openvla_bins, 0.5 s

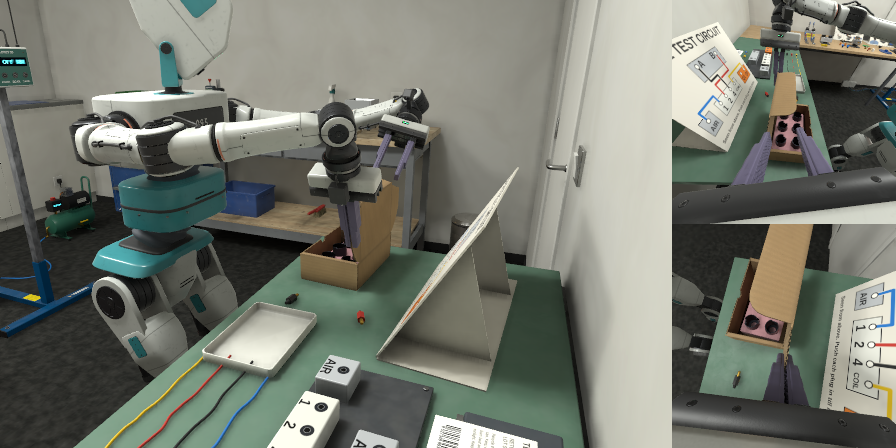R 35 31 941, 13 77 63, 93 13 -35, 2. L 129 -135 1177, -37 80 -47, -93 -32 19, 46. Base. Camera 479, 0 -94 -33

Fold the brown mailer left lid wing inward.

128 128 128 128 128 128 1 135 112 131 177 162 91 92 128 128 128
